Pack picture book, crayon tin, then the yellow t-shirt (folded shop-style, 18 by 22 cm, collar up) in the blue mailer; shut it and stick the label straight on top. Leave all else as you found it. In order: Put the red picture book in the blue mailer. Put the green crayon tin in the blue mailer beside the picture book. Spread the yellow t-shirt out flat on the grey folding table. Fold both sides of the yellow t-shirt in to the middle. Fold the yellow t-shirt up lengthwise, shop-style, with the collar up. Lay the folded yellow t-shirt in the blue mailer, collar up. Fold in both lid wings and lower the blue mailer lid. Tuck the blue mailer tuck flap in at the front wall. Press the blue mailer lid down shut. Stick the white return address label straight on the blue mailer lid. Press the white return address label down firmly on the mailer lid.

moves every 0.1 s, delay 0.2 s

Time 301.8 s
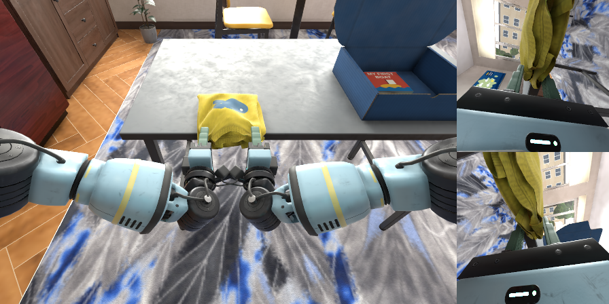C549 R517611359501503600500400503037e582569295 L485609360500503600500600497036e420566297 E500549

R500500500500500500490 L500499500500500500490
R500500500500500500491 L500500500500500500492
hold
R500500500500500500494 L500500500500500500494
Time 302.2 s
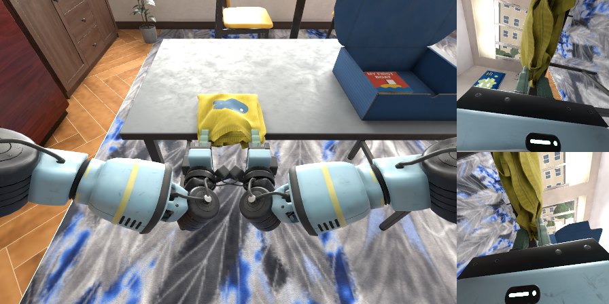C549 R517611359501503600500400503017e582569295 L485609360500503600500600497017e420566297 E500549

R500500500500500500494 L500500500500500500494
hold
hold
hold
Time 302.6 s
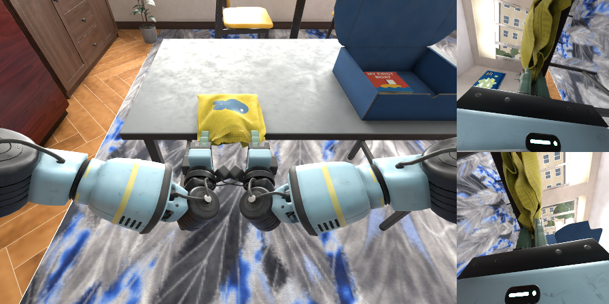C549 R517611359501503600500400503009e582569295 L485609360500503600500600497008e420566297 E500549

hold
R500496501499500500500e500493502 L500496501498500500500
R500490502497500500500 L500490502497500500500
R500484503495500500500 L500484503495500500500
R500481504493500500500 L500481504493500500500
R501478507491500500500 L500478507491500500500
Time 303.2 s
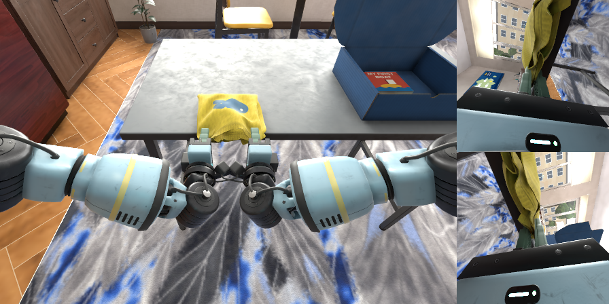C549 R517608360501507600500400507009e582566295 L485606360500507600500600493008e419564297 E500549

R500478509489500500500e507475502 L500477510490500500500e493475502
R500477510489500500500e505474502 L500477511489500500500e496473502
R500478511489500500500e505476501 L500478512489500500500
R500478512488500500500e505478500 L500478512489500500500
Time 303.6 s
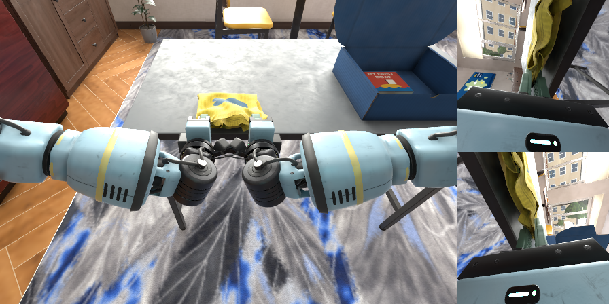C549 R517599363501520598500402520009e585558296 L485597364500520598500598480008e415555298 E500549

R500478511488500500500e503477500 L500478511488500500500
R500478509489500500500e501477500 L500478509488500500500
R500477506489500500500 L500477507489500500500
R500477503489500500500 L500477503489500500500
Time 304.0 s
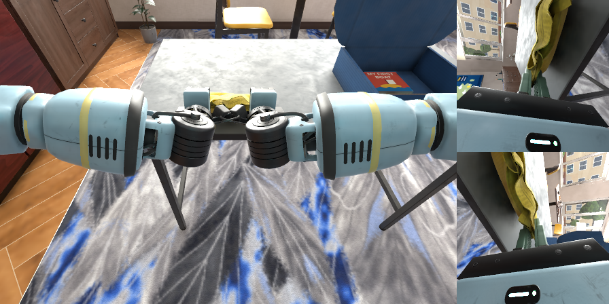C549 R517589368501537593501407536009e587548296 L485587369501537593500593463008e414545298 E500549

R501476501489500500500 L499476501490500500500
R500476499489500500500 L499476500490500500500
R500475498490500500500 L500475499490500500500
R500475498490500500500e498478497 L500474499490500500500e500490498
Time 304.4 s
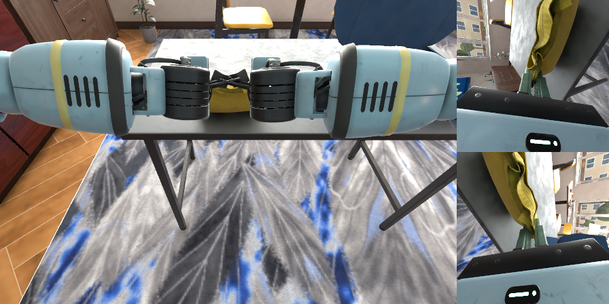C549 R517579369501551586501414551009e588539296 L485577370501551586500586449008e413536297 E500549

R500475498490500500500 L500475499490500500500e503482497
R499474499490500500500 L499476499490499500500e505477496
R500476498490500500500 L500474498491499500500
R500475497491500500500 L500474498492500500500
